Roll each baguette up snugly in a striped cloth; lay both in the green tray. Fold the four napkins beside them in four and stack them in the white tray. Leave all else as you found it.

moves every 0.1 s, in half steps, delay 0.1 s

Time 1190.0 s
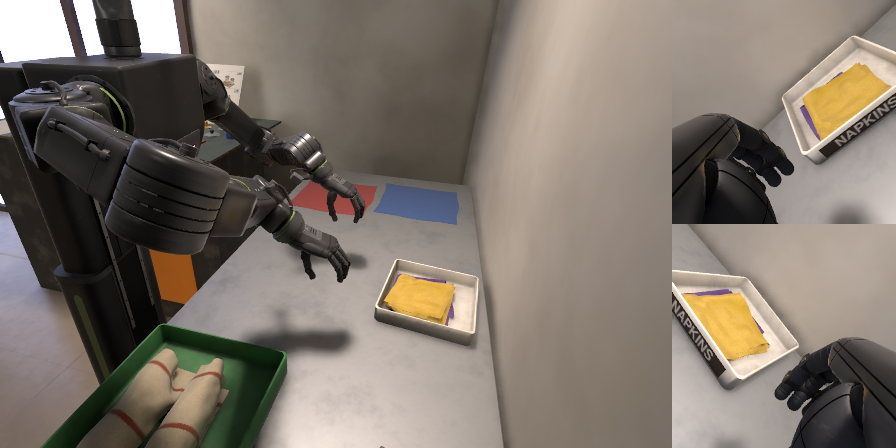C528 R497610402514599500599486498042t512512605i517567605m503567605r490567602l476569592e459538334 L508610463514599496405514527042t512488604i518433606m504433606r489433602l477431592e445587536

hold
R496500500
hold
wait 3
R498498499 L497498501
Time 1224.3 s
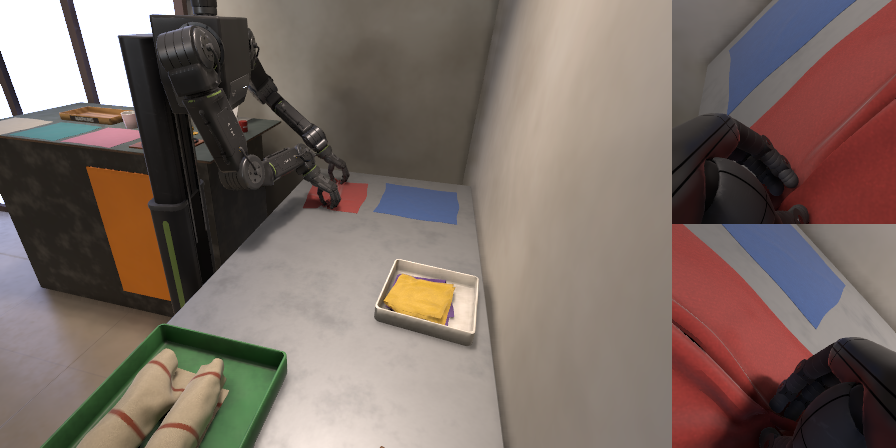C528 R497642551504600500599496484014t514528602i518553604m503556604r490553602l477555592e439590487 L506642604504600499401504516016t513472603i518446604m504442604r489446603l477445592e428561645

Rm500498501r500497500l500497500 Lm500501501r500502499
Rt499495502i500500501r500497500 Lr500502500l500502500
Rl500498500 Lt500503501
Rm500498500r500498500l500498500
Rt500501500i500496499m500497499r500498500l500498500 L498502499t500498500i500503500m500502500
Rt501508498i500492498m500494499r500498500l500498500 Lt501490498i500507499m500504499
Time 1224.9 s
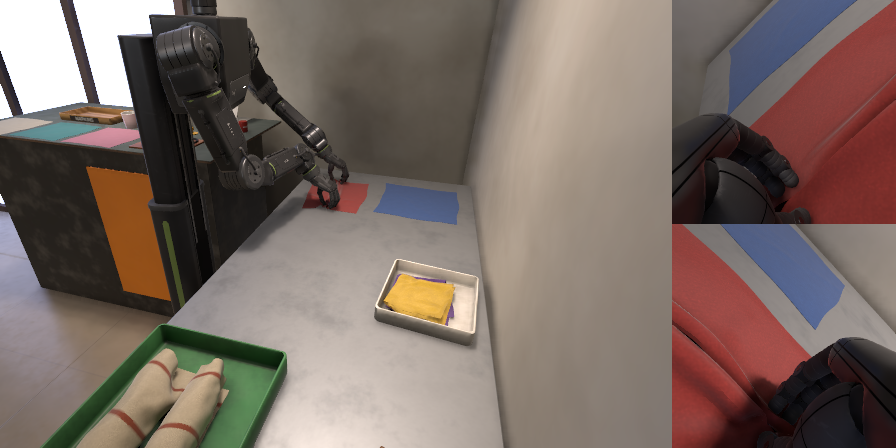C528 R497642551504600500599496484014t513526603i518553605m503553605r490549602l477550592e439590487 L506642604504600499401504516017t513474603i518445605m504443605r489449602l477447592e428561645

Rt501516494i499489496m501493498 Lt502482494i500511497m500506498r500501500l500501500
Rt502517494i499490496m501494498r500498500l500498500 Lt502482493i499511496m500506498r500502500l500502500
Rm500495499r500498500 Lt501487494i499508497m500505498r500503500l500503500
Ri500491497m500495499 Lt501489495m500504499
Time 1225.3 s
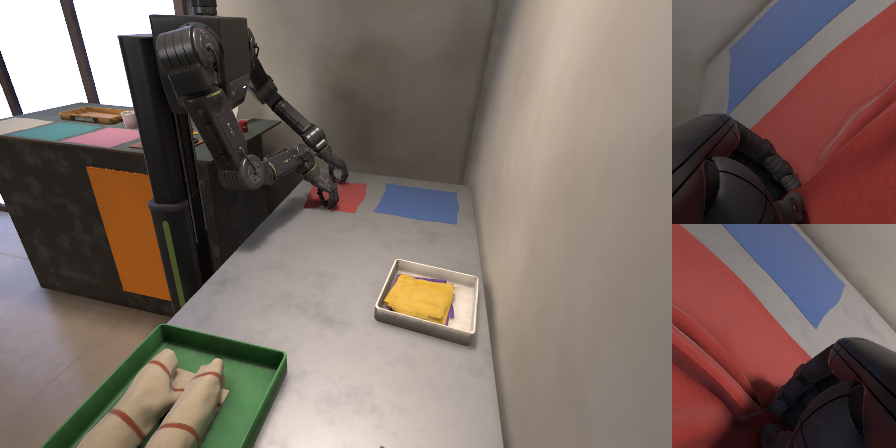C528 R497642551504600500599496484004t514531602i517548604m504548604r490547602l477548592e439590487 L506642604504600499401504516000t514463601i517452604m504449604r489450602l477448592e428561645

Rt501514494i500490497r500498500l500498500 Li500509497r500502500l500502500
Rt501515494i500489497m500494499r500498500 Lt501489495m500503499
Rm500494498r500498500l500498500 Lt501488495i500510497m500504499r500502500l500502500
Rt501516494i499488496m500493498r500498500l500498500
Rr500498500l500498500 Li500511496m500504499r500502500
Rt501517493i499488495r500498500l500498500 Lt501487494l500501500
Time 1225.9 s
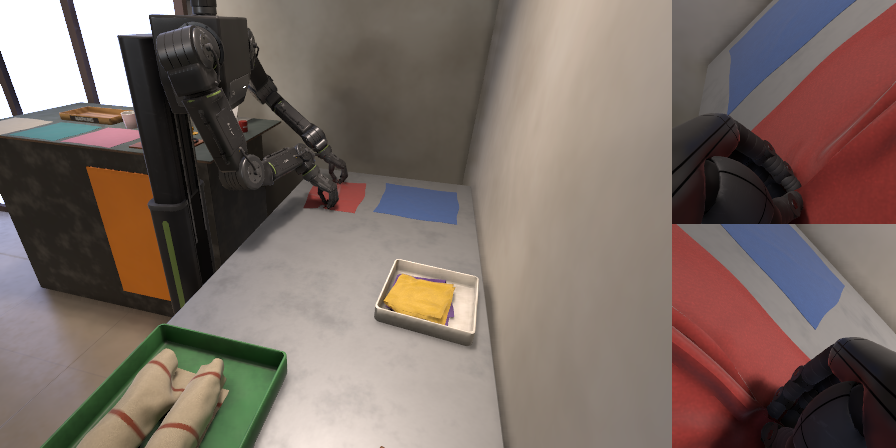C528 R497642551504600500599496484002t514532602i517547605m503547605r490543603l476545592e439590487 L506642604504600499401504516000t514462601i517452604m503451604r489454602l477452592e428561645

Rt501518493i500487495m501492497r500497499l500498500 Lm500504499l500501500
Lr500501500
Lt501487494i499511496l500501500
Rt501519492i499486495m501492497l501499500
Rr500499500 Lm501504499
Rl500499500 Lt501486494i499512496r500501500l500501500
Ri499486494m501491496r500498500l500498500
Rt501520491 Lt501485493m500505498l500501500
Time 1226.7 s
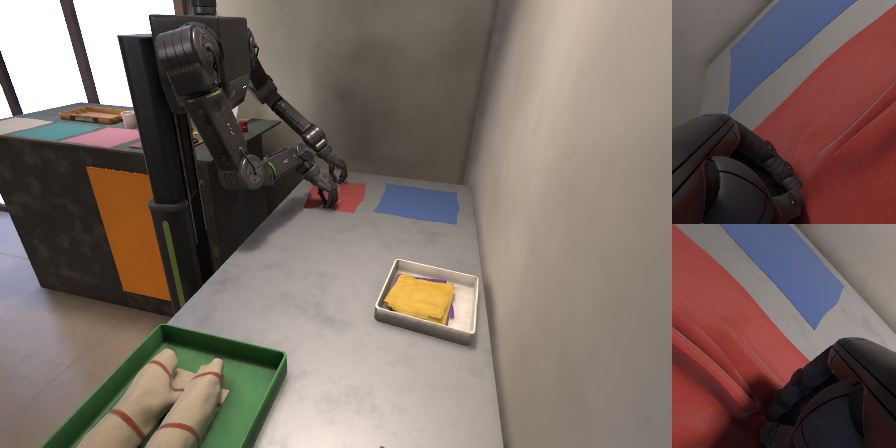C528 R497642551504600500599496484001t514532603i518546606m503546605r489540602l477542592e439590487 L506642604504600500401504516000t514462602i518452605m504452604r489456602l477454592e428561645

Ri498486494 Li498513495r500501500l500501500
hold
Lm500505498r500501500l500501500
hold
Lt502484492
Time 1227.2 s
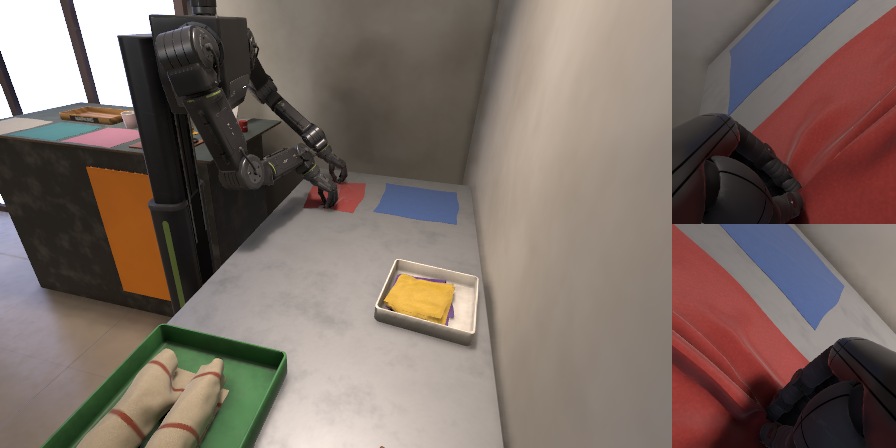C528 R497642551504600500599496484001t514532603i517546606m504546605r489539602l477540592e439590487 L506642604504600499401504516000t513462602i516453605m503453604r489457602l477456592e428561645

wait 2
R498504496 L498500499
R498500496498500499500e508500495 L500496500500500500500
R498492496499500497500e505500496 L500488500499500497500
R499484497499500495500i499486494m500493497e497502498 L499478497500500496500
R499474497499500495500e481504505 L499470497499500495500r500501500
R498468496500500493500e471506511 L498468496500500493500
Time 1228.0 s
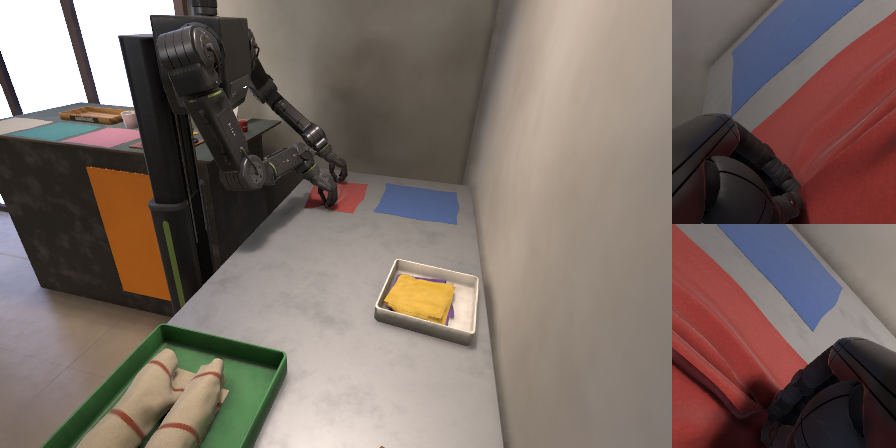C528 R497641551505600499599495484000t513533603i516545605m504543605r489539602l477540592e440590486 L506641604505600499401505516000t513462602i516452605m503454604r489457602l477456592e428560646

R497468498500500493500e467506513 L498466499500500493500
R499468497500500493500e467506513 L498468499500500493500
R499470497499500495500e471506513 L499468497499500495500
R499472497499500495500e474504513 L501470498499500495500
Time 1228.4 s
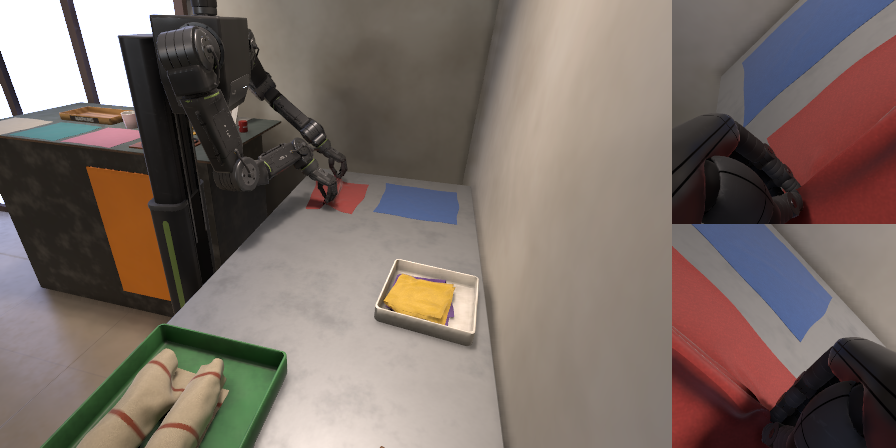C528 R497636551509600499598491484000t513533603i514546605m503543605r489538602l477540592e435592487 L506635604509600499402509516000t513462602i516452605m503454604r489458602l477456592e426557647

R499476497499500495500e482502510 L499476497499500495500
R499484497e487500506 L498482499
R499490497
hold
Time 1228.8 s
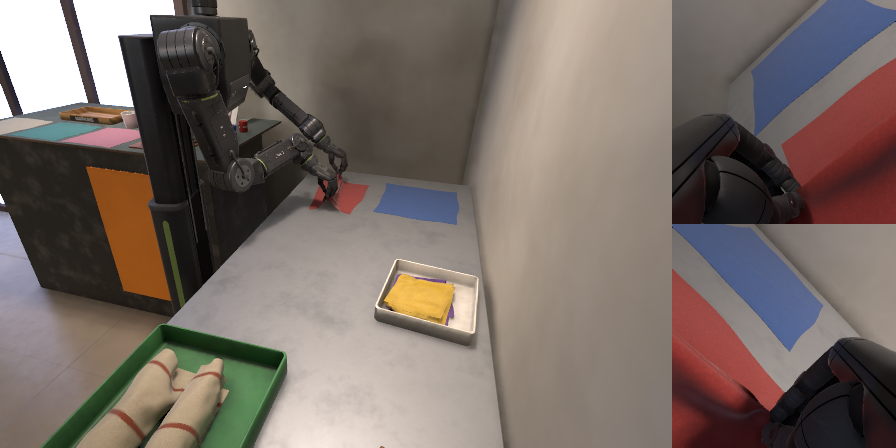C528 R498632551512599498598488484000t513533603i514546605m503543605r489538602l477540592e431592489 L506631604512599498402512516000t513462602i516452605m503454604r489458602l477456592e425555649

R497498498
hold
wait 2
R499494497499500497500 L499494497501500498500
R500488496499500495500 L500488496500502496500
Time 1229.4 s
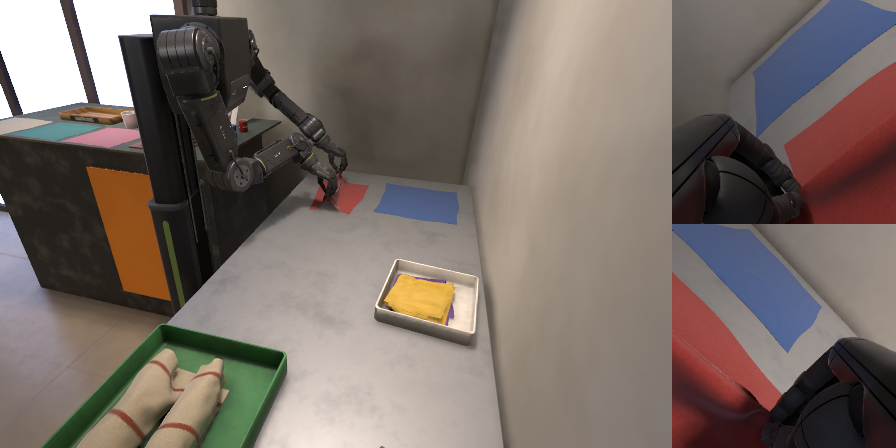C528 R498631551512599498598488484000t513533603i514546605m503543605r489538602l477540592e431592489 L506631604512599498402512516000t513462602i516452605m503454604r489458602l477456592e425555649

R501480491498500492500 L502480492500502493500
R501472487500498488500e488504493 L503470490497502489500
R503462483499498486500e483504490 L504460486497502485500
R504452481498498483500e483504490 L505452484497504482500
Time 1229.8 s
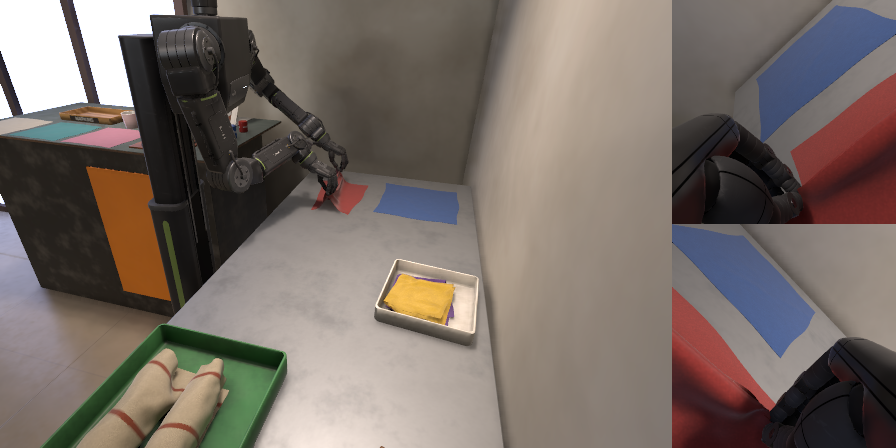C528 R498628550516599497598484485000t513533603i514546605m503543605r489538602l477540592e430592488 L507628603515599497403515517000t513462602i516452605m503454604r489458602l477456592e424554649

R505446480496498479500e485504486 L504446481496504479500
R506442478496498479500e486504485 L507442481496504479500
R508440475496498479500e486504485 L508440479497504482500
R506440474497498482500e480504491 L508438475497504482500
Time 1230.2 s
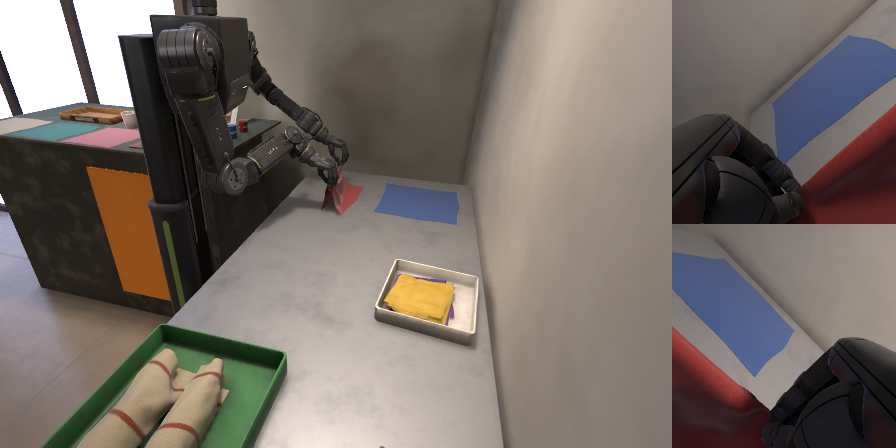C528 R499620547526596496595473486000t513533603i514546605m503543605r489538602l477540592e427593486 L509619601526596495405526518000t513462602i516452605m503454604r489458602l477456592e421553650

R507440472498498483500e474504496 L508438475497504482500
R507440472498498483500e477502496 L508440475497502482500
R506442474498500483500e478502498 L508442475497502485500
R507446476497500485500e477500503 L507446476496502486500
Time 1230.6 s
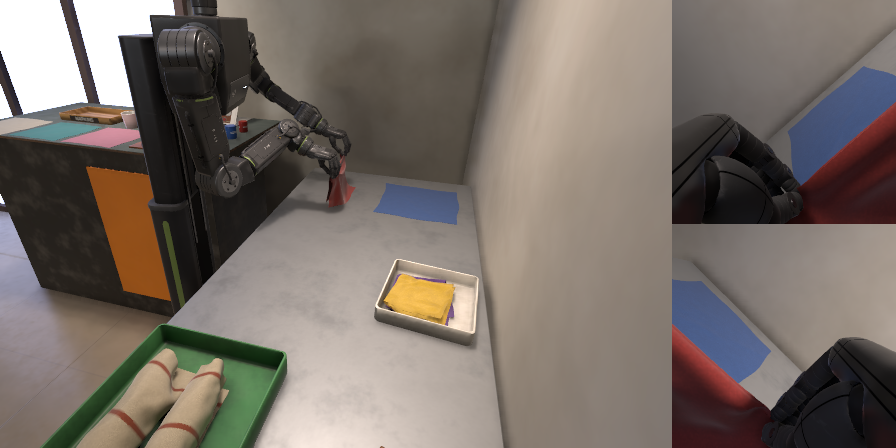C528 R501610543536593496592464488000t513533603i514546605m503543605r489538602l477540592e424594484 L511609597535593493409536519000t513462602i516452605m503454604r489458602l477456592e420552650

R506452478498500487500e483500502 L508450479498502487500
R504460481497500489500e491500499 L506458482497502489500
R504470486498500492500 L504470486498502492500
R503478488499500495500 L502478489499502495500
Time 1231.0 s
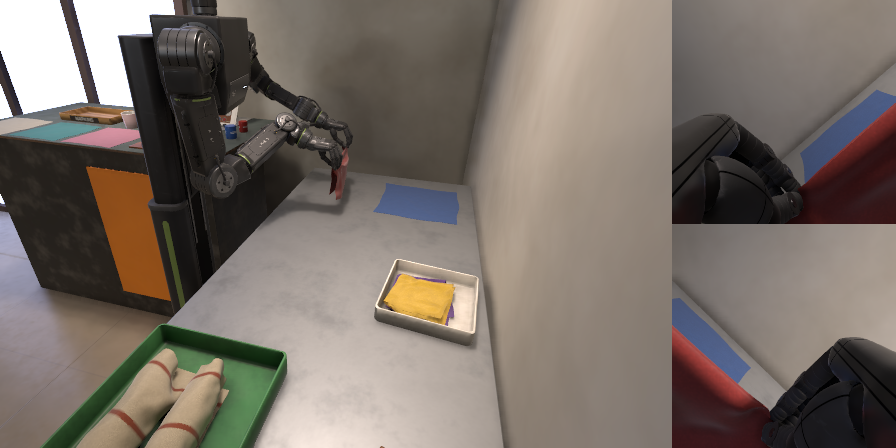C528 R503601540543590495590457489000t513533603i514546605m503543605r489538602l477540592e421594484 L512601593542590491412543520000t513462602i516452605m503454604r489458602l477456592e419551651

hold
hold
hold
hold
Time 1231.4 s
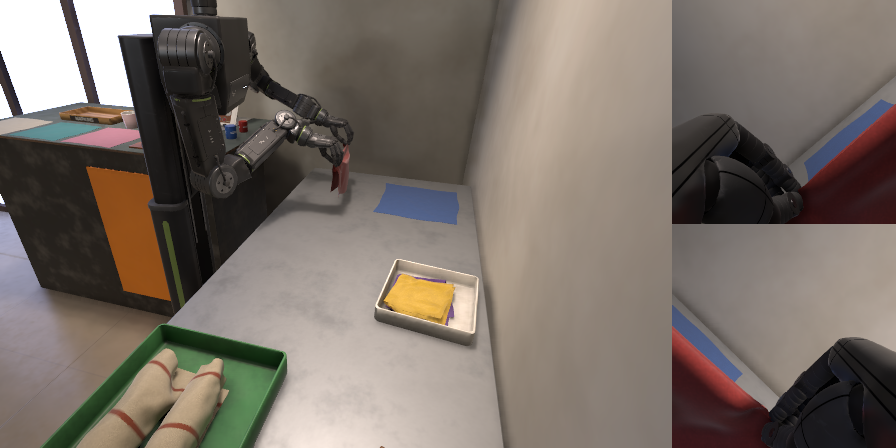C528 R504599538545589494589455489000t513533603i514546605m503543605r489538602l477540592e421594484 L513598592544589490413545520000t513462602i516452605m503454604r489458602l477456592e420551651

hold
hold
hold
hold
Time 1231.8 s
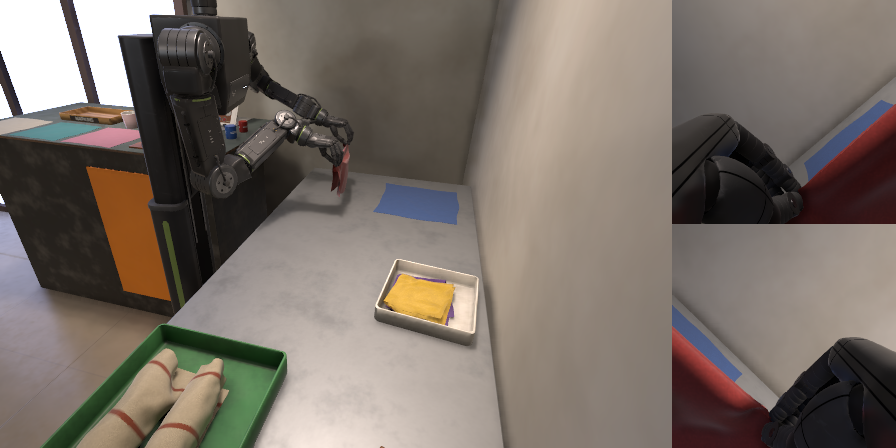C528 R504599538545589494588455489000t513533603i514546605m503543605r489538602l477540592e421594484 L513598592544589490413545520000t513462602i516452605m503454604r489458602l477456592e420551651

hold
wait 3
B496497498
B487491493
R494498494501500498500 B477484486
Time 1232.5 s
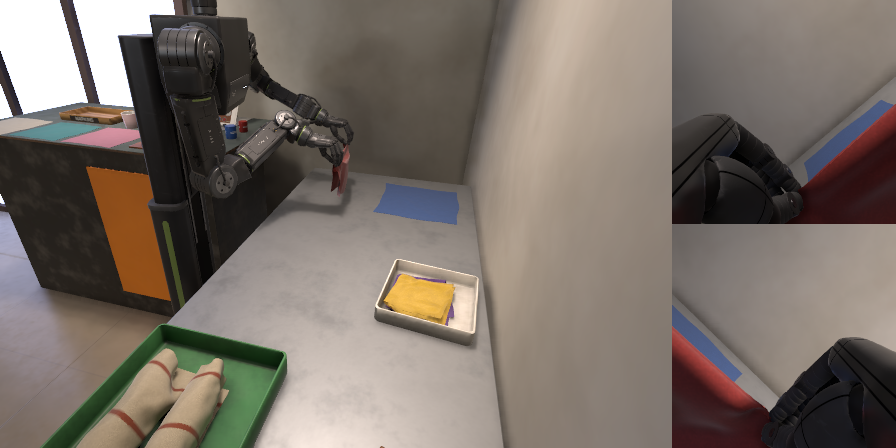C528 R503599538545589494589455489000t513533603i514546605m503543605r489538602l477540592e420594483 L513599592544589490413545520000t513462602i516452605m503454604r489458602l477456592e419551650

B467477480
B459472476
B452468473
B449466470
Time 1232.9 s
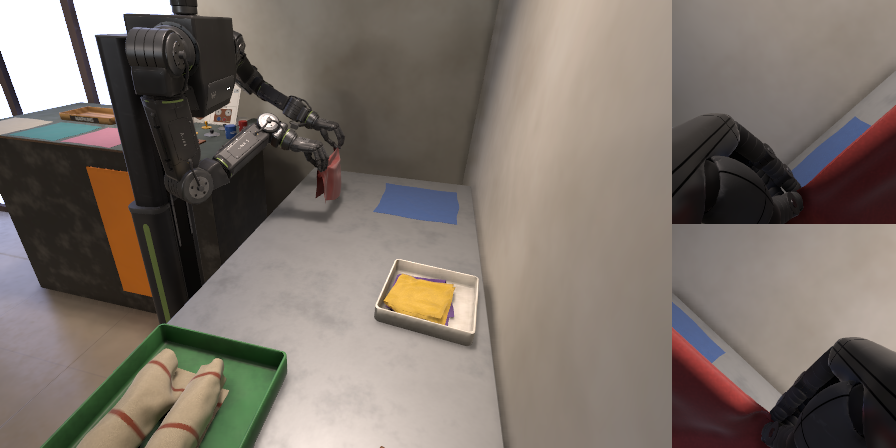C528 R490599524545589492588454484000t513533603i514546605m503543605r489538602l477540592e403594473 L502598577543589487414545525000t513462602i516452605m503454604r489458602l477456592e412551641

B448465469
B449465470
R500498500 B451467472
B457471475
